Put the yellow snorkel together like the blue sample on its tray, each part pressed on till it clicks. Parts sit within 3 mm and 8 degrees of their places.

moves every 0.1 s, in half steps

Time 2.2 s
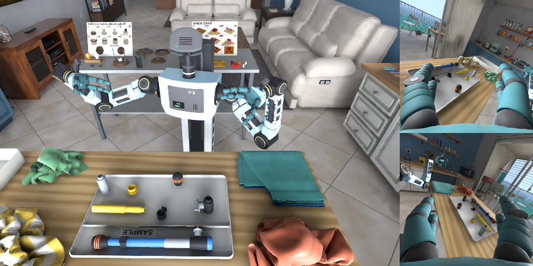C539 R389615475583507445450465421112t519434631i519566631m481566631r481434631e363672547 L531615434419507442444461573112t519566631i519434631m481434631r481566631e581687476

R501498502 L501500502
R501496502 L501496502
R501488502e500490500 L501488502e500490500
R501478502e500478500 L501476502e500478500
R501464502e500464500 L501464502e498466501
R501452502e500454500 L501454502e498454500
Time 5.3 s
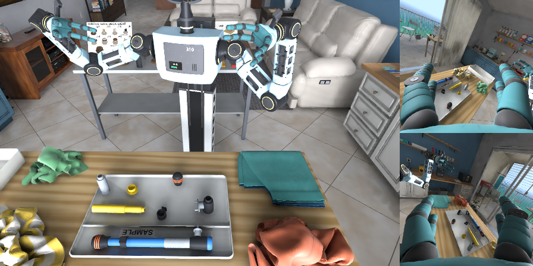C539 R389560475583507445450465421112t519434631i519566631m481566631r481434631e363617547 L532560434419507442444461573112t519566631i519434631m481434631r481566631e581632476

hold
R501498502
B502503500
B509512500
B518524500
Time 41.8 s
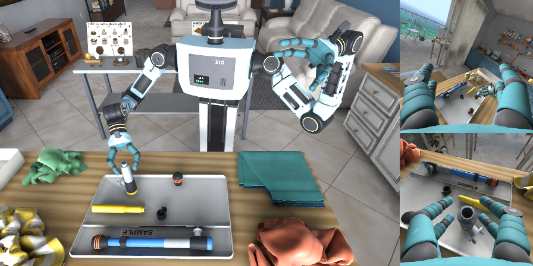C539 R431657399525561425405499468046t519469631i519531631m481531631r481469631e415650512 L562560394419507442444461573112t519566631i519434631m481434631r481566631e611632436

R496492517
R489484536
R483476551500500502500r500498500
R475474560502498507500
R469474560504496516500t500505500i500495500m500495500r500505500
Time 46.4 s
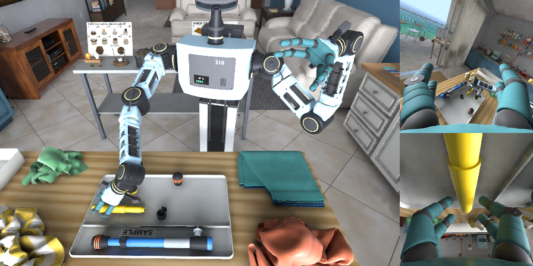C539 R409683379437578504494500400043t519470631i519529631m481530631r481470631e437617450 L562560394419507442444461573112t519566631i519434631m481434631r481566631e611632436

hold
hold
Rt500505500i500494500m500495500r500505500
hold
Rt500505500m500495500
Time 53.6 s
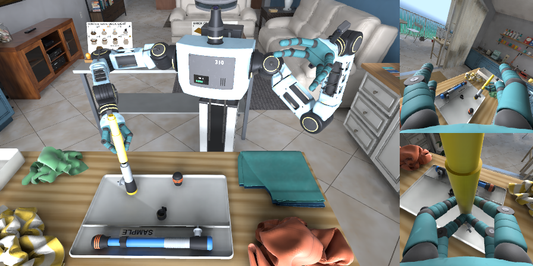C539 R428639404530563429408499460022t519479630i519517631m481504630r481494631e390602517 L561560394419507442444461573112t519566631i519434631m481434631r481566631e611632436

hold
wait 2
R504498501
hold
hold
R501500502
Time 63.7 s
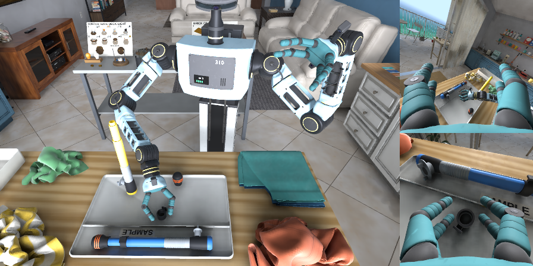C539 R463685370525563426405500468045t519470631i519531631m481530631r481470631e414635477 L562560394419507442444461573112t519566631i519434631m481434631r481566631e611632436

hold
Rt500511500i500488500m500489500r500511500
Rt500501499i500497499m500497499r500503499
Rt500503498i500493497m500492497r500509497
Rt500505498i500489496m500486495r500515495
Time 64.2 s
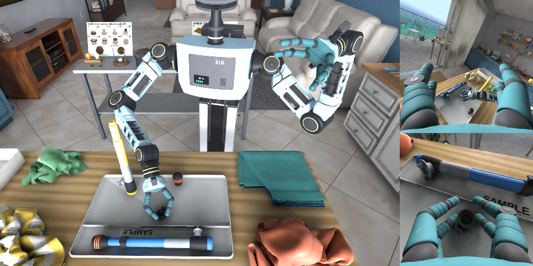C539 R463685370525563426405500468021t519481629i519518629m481523631r481477631e414635477 L562560394419507442444461573112t519566631i519434631m481434631r481566631e611632436

Rt500506498i500489496m500485495r500515495
hold
hold
Ri500499500
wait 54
R499490504
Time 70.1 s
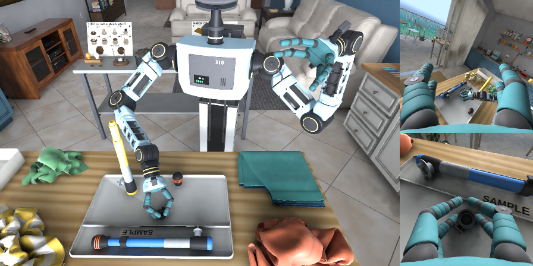C539 R463685370525563426405500468007t519486628i519509627m481522630r481478631e414635477 L562560394419507442444461573112t519566631i519434631m481434631r481566631e611632436

R499478506
R498454510500502500500
R494432515
R492404523500504500500
R489386528500506500500
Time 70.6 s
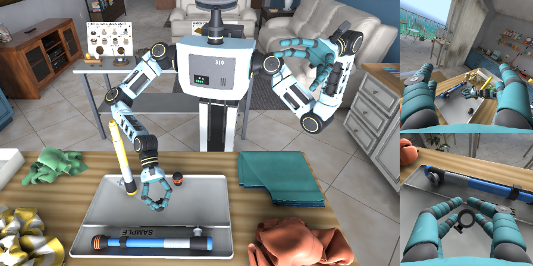C539 R462672373523563426405500470007t519486628i519509627m481522630r481478631e410632479 L562560394419507442444461573112t519566631i519434631m481434631r481566631e611632436

R489376534500506500500
R487372536500506500500
R487370538500506500500
R487368536500506498500e469446507
R487368536500506498500
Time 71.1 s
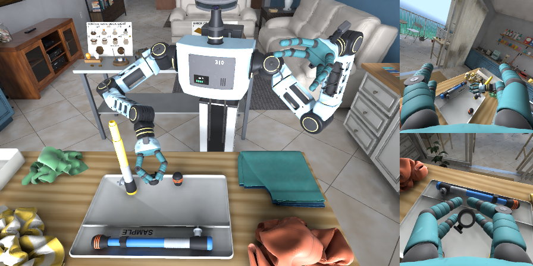C539 R459645380520562424403500474007t519486628i519509627m481522630r481478631e403623482 L562560394419507442444461573112t519566631i519434631m481434631r481566631e611632436

R489370536502506500500
R488370538500506500500
R488370538500506500500
R487370538500506500500
R487370538502506500500
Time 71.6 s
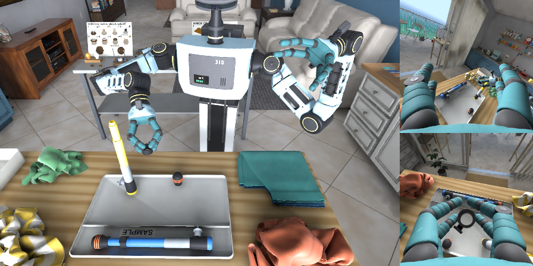C539 R456618387516562424402500479007t519486628i519509627m481522630r481478631e398612482 L562560394419507442444461573112t519566631i519434631m481434631r481566631e611632436

R485372537500506500500
R479378536500506500500
R461396534500508500500
R440420533
R414450530500508498500
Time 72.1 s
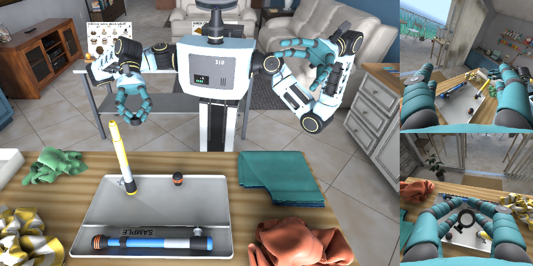C539 R449596394513563423401500484007t519486628i519509627m481522630r481478631e396602482 L562560394419507442444461573112t519566631i519434631m481434631r481566631e611632436

R396476528
R397494524500506500500
R410506521500506500500
R439510514
R465510508500504500500
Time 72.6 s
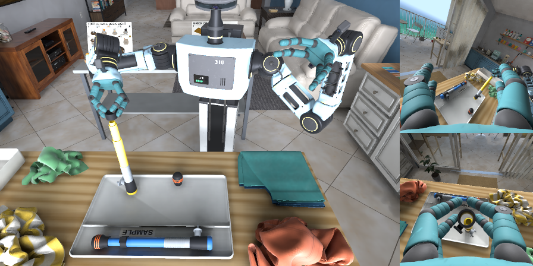C539 R430596398510562423401501487007t519486628i519509627m481522630r481478631e391601496 L561560394419507442444461573112t519566631i519434631m481434631r481566631e611632436

hold
hold
hold
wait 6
R501500504
hold
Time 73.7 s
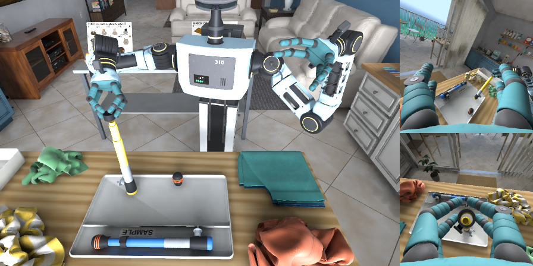C539 R429596398510562423401501488007t519486628i519509627m481522630r481478631e391601498 L562560394419507442444461573112t519566631i519434631m481434631r481566631e611632436

hold
R501498502
hold
hold
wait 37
R501504502
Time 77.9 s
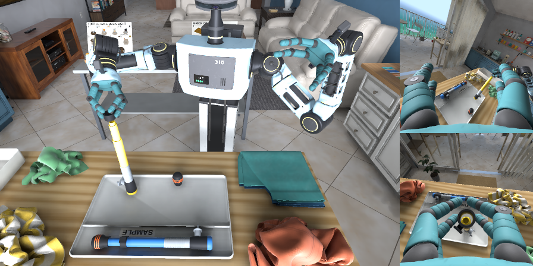C539 R429596398510562423401501488007t519486628i519509627m481522630r481478631e391601498 L562560394419507442444461573112t519566631i519434631m481434631r481566631e611632436

R501508502
R503516503500500502500
R503522503
R501526502
R501526502
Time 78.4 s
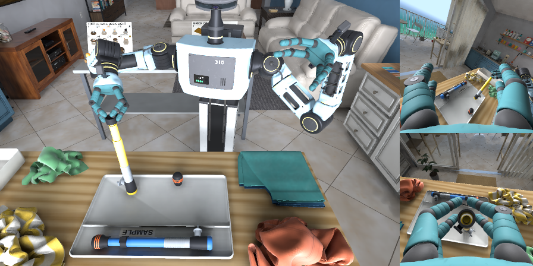C539 R430600398509562422401500488007t519486628i519509627m481522630r481478631e391602499 L562560394419507442444461573112t519566631i519434631m481434631r481566631e611632436

R501524502
R500520502
hold
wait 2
R501500502
hold
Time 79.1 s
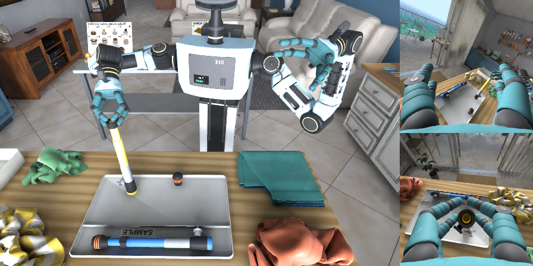C539 R430604398509562422401500488007t519486628i519509627m481522630r481478631e391603501 L562560394419507442444461573112t519566631i519434631m481434631r481566631e611632436

hold
R501512502
R501526504
R499546504
R500558502
R500560502
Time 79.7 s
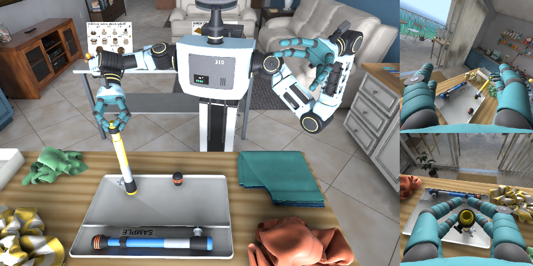C539 R430610398509562422401500488007t519486628i519509627m481522630r481478631e390604503 L562560394419507442444461573112t519566631i519434631m481434631r481566631e611632436

R501552502
R501538502
R499526504
R499514504
R500510502
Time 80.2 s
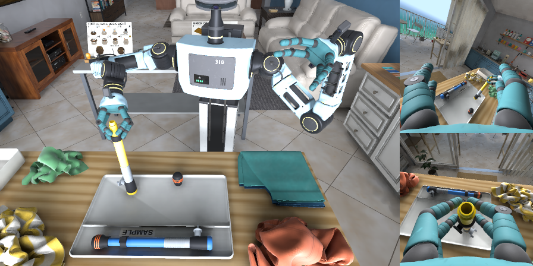C539 R430617399509562422401500488007t519486628i519509627m481522630r481478630e390605506 L562560395419507442444461573112t519566631i519434631m481434631r481566631e611632436

hold
hold
hold
hold
R500500502
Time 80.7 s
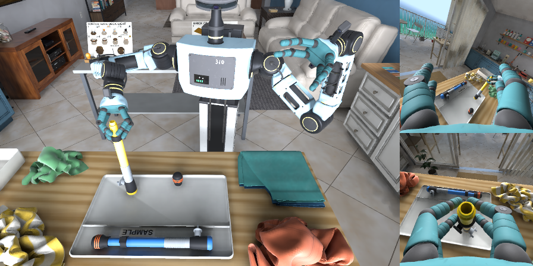C539 R430618398509562422401499488007t519486628i519509627m481522630r481478630e390605506 L562560394419507442444461573112t519566631i519434631m481434631r481566631e611632436

R498494501
R498488500
R498484500
R501484502
hold
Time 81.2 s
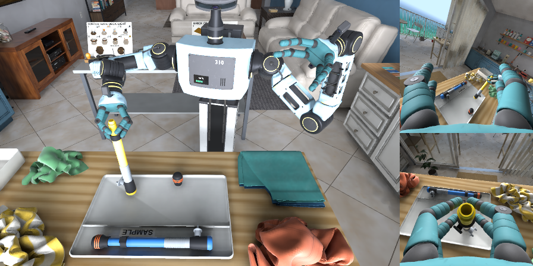C539 R430616398509563422401500488007t519486628i519509627m481522630r481478630e390605505 L561560394419507442444461573112t519566631i519434631m481434631r481566631e611632436

hold
hold
R500498502
hold
hold
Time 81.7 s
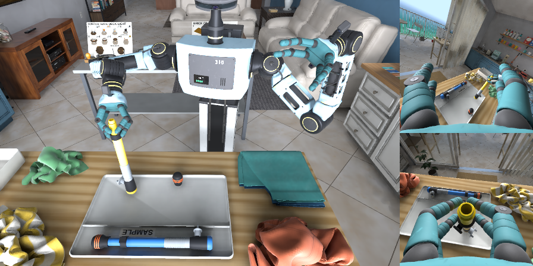C539 R430615398509562422401500488007t519486628i519509627m481522630r481478630e390605505 L561560394419507442444461573112t519566631i519434631m481434631r481566631e611632436

hold
hold
hold
hold
hold
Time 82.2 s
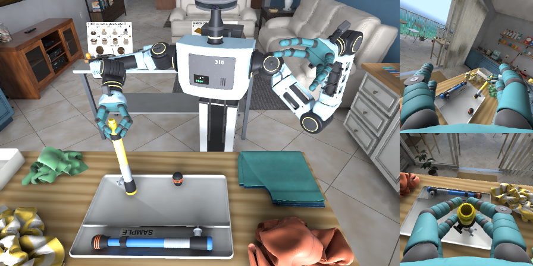C539 R430615398509562422401500488007t519486628i519509627m481522630r481478630e390605505 L561560394419507442444461573112t519566631i519434631m481434631r481566631e611632436

hold
hold
hold
hold
R500500502502500500500
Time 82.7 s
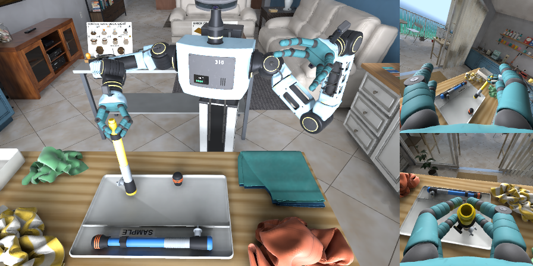C539 R430615398509562422401500488007t519486628i519509627m481522630r481478630e390605505 L562560394419507442444461573112t519566631i519434631m481434631r481566631e611632436

R500504502504500499500
R500506502
R501508502504500501500
R501508502
R501506502
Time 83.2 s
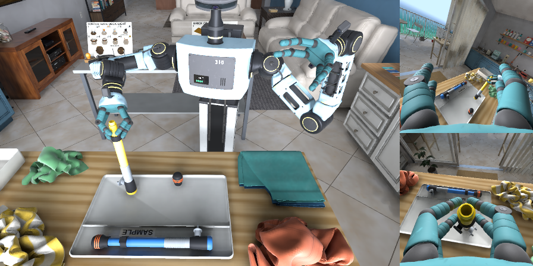C539 R430617398509565424401500488007t519486628i519509627m481522630r481478630e390605504 L561560394419507442444461573112t519566631i519434631m481434631r481566631e611632436

hold
hold
hold
hold
hold
R500502500
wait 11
Ri500501500
Rt500496501i500506501m500492497r500509497
Rt500488503i500516504m500502500r500498500
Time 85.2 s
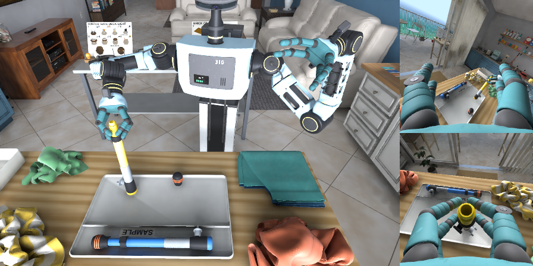C539 R430617398509565424401500488009t519485628i519510627m481522630r481478630e390605504 L562560394419507442444461573112t519566631i519434631m481434631r481566631e611632436

Rt500483503i500521504m500509501r500491501
Rt500486502i500518503m500510501r500490501
Rm500509501r500491501
Rm500505500r500495500
Ri500503500m500501500r500498500
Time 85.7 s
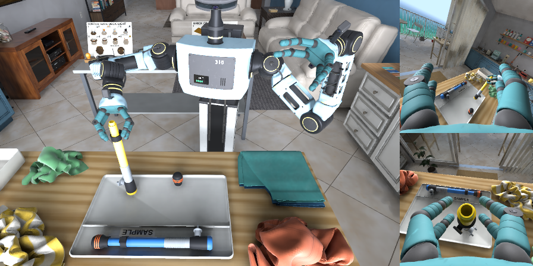C539 R430618398509565424401500488046t519468631i519531631m481532631r481468631e390605504 L562560394419507442444461573112t519566631i519434631m481434631r481566631e611632436

hold
hold
R500498510t500495500i500505500m500505500r500496500
R499500522i500505500
R496502540r500496500
R494508558500498500500m500502500r500498500
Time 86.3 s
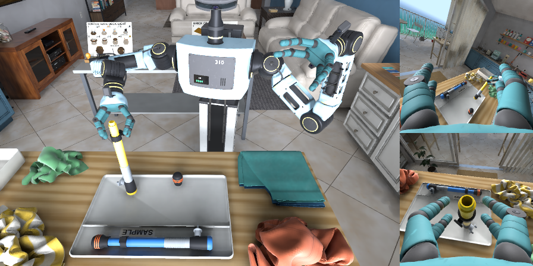C539 R430618401509565424401500488056t519464631i519536631m481536631r481464631e390604507 L562560394419507442444461573112t519566631i519434631m481434631r481566631e611632436

R499524572502494500500
R503546579502490499500
R510574577502486499500
R517596572502482500500
R530608561504478501500
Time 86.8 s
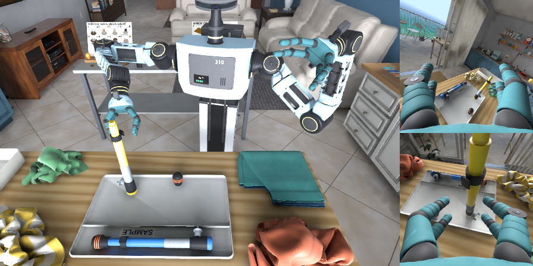C539 R431631417515565425402499480057t519463631i519537631m481537631r481464631e391594526 L562560394419507442444461573112t519566631i519434631m481434631r481566631e611632436

R542608547504476501500
R562600526504474499500
R581592507502474499500
R597584489502474500500
R606578479500476500500
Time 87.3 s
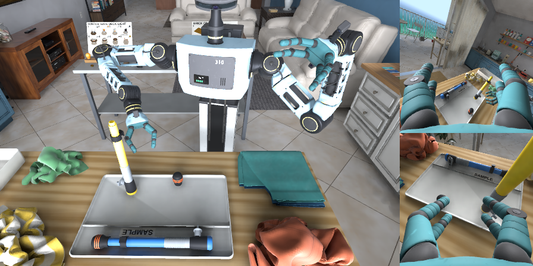C539 R446652420528566431408500462057t519463631i519537631m481537631r481464631e390599523 L561560394419507442444461573112t519566631i519434631m481434631r481566631e611632436

R614574472500476500500e507606411
R612570470500476500500
R608566473500478500500
R594558478498480500500
R572544485498484500500
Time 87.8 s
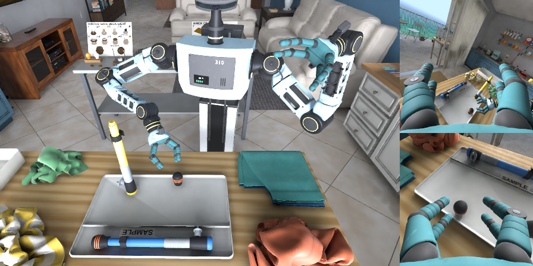C539 R469666414539566436415500447057t519463631i519537631m481537631r481464631e394620506 L562560394419507442444461573112t519566631i519434631m481434631r481566631e611632436

R548528489
R524514496500494500500
hold
hold
hold
hold
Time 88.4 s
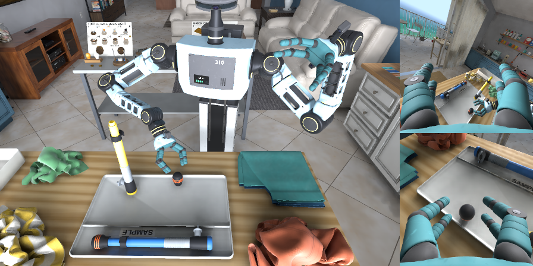C539 R473669413542566438417500444057t519463631i519537631m481537631r481464631e397625502 L562560394419507442444461573112t519566631i519434631m481434631r481566631e611632436

hold
hold
R498498500
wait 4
R503514497
R507530489499502498500
